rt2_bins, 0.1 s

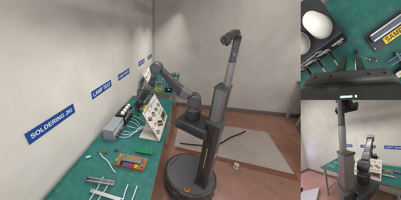R 631 182 848, 30 0 -95, -1 -100 0, 26. Base. Camera -454 1100 1666, 62 -65 -43, -73 -69 -1

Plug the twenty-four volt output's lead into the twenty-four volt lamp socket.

0 129 126 128 128 128 128 194 128 128 128
